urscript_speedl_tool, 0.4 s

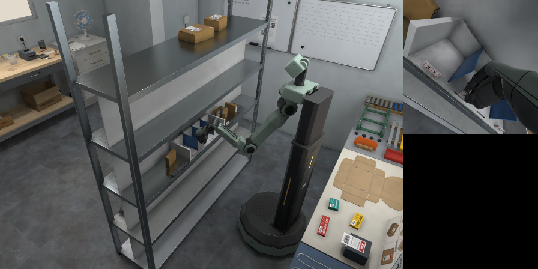R 21 1374 1812, 18 97 19, -82 4 56, 0, tips 19 46 149, 30 64 151, 8 65 150, -14 51 67. Base. Camera 1440, 0 58 81, 100 -1 0

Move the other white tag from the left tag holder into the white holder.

speedl(in_tool([0.001, 0.009, 0.015, 0.00, 0.00, 0.00]), a=5)
rq_move(255)
set_thumb([0.000, 0.000, 0.000])
set_index([0.000, 0.000, 0.000])
set_middle([0.000, 0.000, 0.000])
set_ring([0.000, 0.000, 0.000])
set_base([0.000, 0.000, 0.000])
